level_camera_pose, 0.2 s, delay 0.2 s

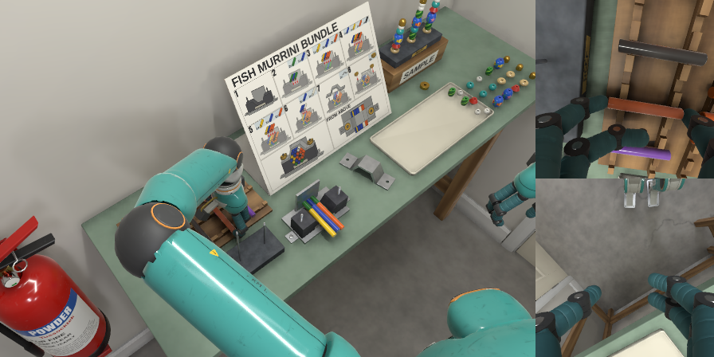R 471 768 449, 0 100 0, -99 0 -11, 50, tips 0 -34 146, 12 33 147, -12 33 147. L -81 902 509, 1 100 -1, -71 1 70, 58, tips 0 70 145, 12 -25 146, -12 15 123. Base. Camera 933, 0 82 57, 100 0 0
R618692362500600500401500489050t500500500i500500500m500500500 L480726377501600499429501570058t500500500i500500500m500500500 B500500500

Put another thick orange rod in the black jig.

L480726377501600499428501570038t500486501i500504500
